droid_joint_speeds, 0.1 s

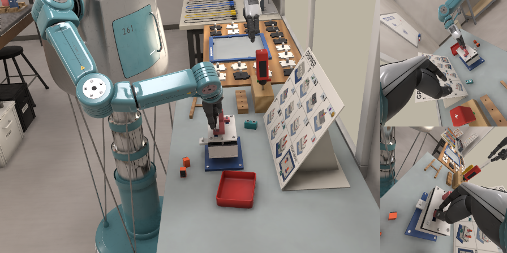R joints 51 26 -58 84 84 -76 -62, 428 -72 942, 0 0 -100, -25 97 0, 3, tips 15 34 124, 16 59 125, 7 44 70. L joints 96 74 -96 120 96 -51 -11, 411 248 1103, 0 0 -100, -57 82 0, 9, tips 15 -30 124, 15 -64 125, 6 -43 74. Torso joints 412. Base. Camera 999 -1039 1599, -48 71 -51, 85 52 -9

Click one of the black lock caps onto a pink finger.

[0.00, 0.00, 0.00, 0.00, 0.00, 0.00, 0.00, 1.00, 0.000, 0.000, 0.000, 0.000, 0.000, 0.000, 0.000, 0.000, 0.000, 0.00, 0.00, 0.00, 0.00, 0.00, 0.00, 0.00, 0.91, 0.000, 0.000, 0.000, 0.000, 0.000, 0.000, 0.000, 0.000, 0.000, 0.000, 0.000, 0.000, 0.00]
